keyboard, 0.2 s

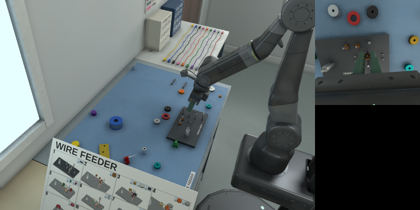R 197 758 899, -19 98 8, 38 0 92, 12. Base. Camera 1688, 4 64 77, 100 -7 0

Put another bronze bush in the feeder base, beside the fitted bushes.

> f3 x6
